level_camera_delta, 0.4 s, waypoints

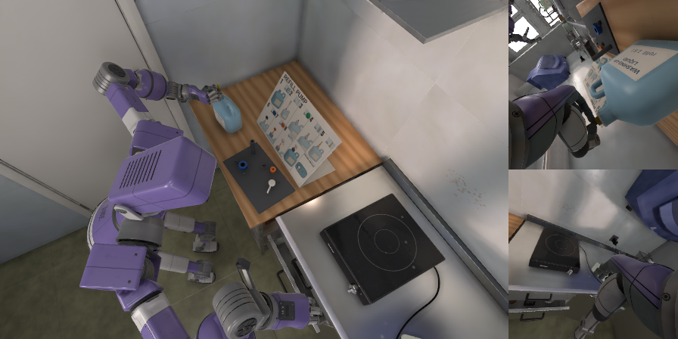R 51 713 7, 0 100 0, 100 0 -5, 96, tips 15 -12 123, 21 106 124, 4 106 125, -13 107 122. L -190 877 870, 85 1 53, -53 -1 85, 0, tips 16 -35 106, 19 -54 108, 7 -43 69, -10 -41 61. Base. Camera 1870, -4 88 46, 100 5 0

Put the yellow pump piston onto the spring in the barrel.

R500499500 L500510500499500499500t500498499i501503499m500500500r500500501 B500500500
